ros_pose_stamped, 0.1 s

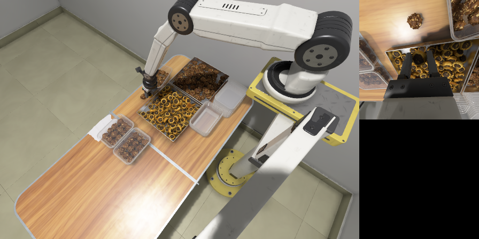R 612 108 89, 19 4 -98, -7 -100 -5, 31. Camera 149 431 875, 28 -35 -90, -78 -63 0
pose: {position: {x: 0.6121, y: 0.1081, z: 0.0886}, orientation: {x: -0.995, y: 0.039, z: -0.094, w: 0.024}}
gripper: {position: 0.0309}

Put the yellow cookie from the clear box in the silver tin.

pose: {position: {x: 0.5972, y: 0.1331, z: 0.0606}, orientation: {x: -0.996, y: 0.008, z: -0.090, w: 0.024}}
gripper: {position: 0.0270}
